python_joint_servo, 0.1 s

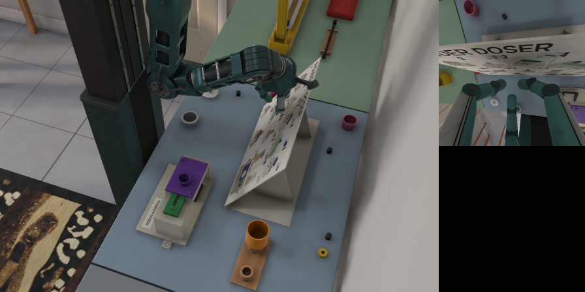R joints 0 -15 141 43 -95 142, 300 104 235, 1 20 -98, -55 -82 -17, 25, tips 0 -21 152, 18 11 152, -18 10 153. Torso joints 786. Base. Camera 452 -787 1159, -21 58 -78, 94 34 0
arm.servo_j([0.005, -0.261, 2.455, 0.753, -1.653, 2.474])
arm.gripper.move(0.025)
arm.move_thumb(0.000, -0.021, 0.152)
arm.move_index(0.018, 0.011, 0.152)
arm.move_middle(-0.018, 0.010, 0.153)
torso.move(0.786)
base.move(0.000, 0.000, 0.000)

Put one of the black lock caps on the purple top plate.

arm.servo_j([-0.260, -0.294, 2.437, 0.666, -1.536, 2.515])
arm.gripper.move(0.026)
arm.move_index(0.019, 0.010, 0.153)
arm.move_middle(-0.019, 0.010, 0.153)
